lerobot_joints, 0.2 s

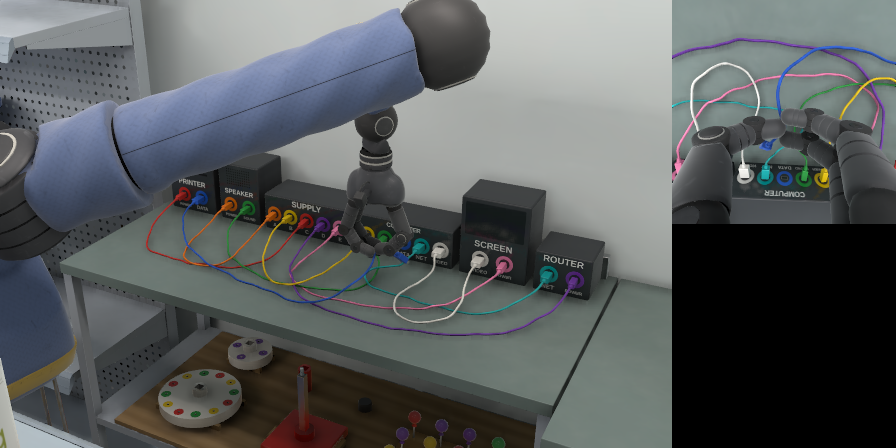R joints 116 43 -125 109 -68 12 50, 737 -292 90, 1 0 -100, -22 98 0, 0, tips 0 -9 159, 15 6 161, -15 5 160. Torso joints 674. Base. Camera -396 -1181 824, 68 60 -42, 65 -76 -2
{"j1.pos": 116.4, "j2.pos": 43.3, "j3.pos": -124.9, "j4.pos": 109.0, "j5.pos": -68.5, "j6.pos": 12.2, "j7.pos": 49.7, "grip.pos": 0, "thumb_x.pos": 0.0, "thumb_y.pos": -9.5, "thumb_z.pos": 159.1, "index_x.pos": 15.2, "index_y.pos": 5.5, "index_z.pos": 160.6, "middle_x.pos": -15.2, "middle_y.pos": 5.4, "middle_z.pos": 159.7, "t1.pos": 674.1, "forward.pos": 0.0, "left.pos": 0.0, "turn_left.pos": 0.0}

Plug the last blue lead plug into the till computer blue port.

{"j1.pos": 115.5, "j2.pos": 43.4, "j3.pos": -125.7, "j4.pos": 109.6, "j5.pos": -67.2, "j6.pos": 10.9, "j7.pos": 50.4, "grip.pos": 0, "thumb_x.pos": 0.0, "thumb_y.pos": 0.7, "thumb_z.pos": 153.2, "index_x.pos": 15.2, "index_y.pos": -3.1, "index_z.pos": 155.7, "middle_x.pos": -15.2, "middle_y.pos": -1.2, "middle_z.pos": 156.1, "t1.pos": 675.7, "forward.pos": 0.1, "left.pos": 0.0, "turn_left.pos": 0.0}
